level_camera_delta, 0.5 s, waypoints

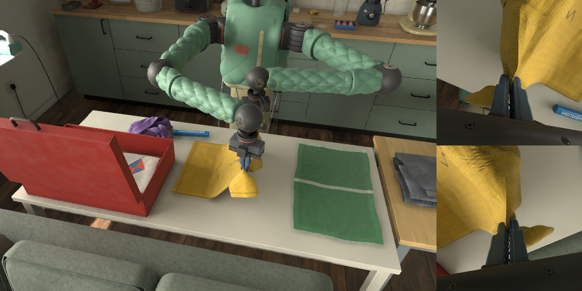R 99 777 827, 0 100 0, 88 0 -47, 4. L 150 776 1086, 0 100 0, -100 0 -7, 4. Base. Camera 1739, 0 64 77, 100 -1 0

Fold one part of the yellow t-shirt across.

R454426511501494500496 L450426509500505500496 B500500500
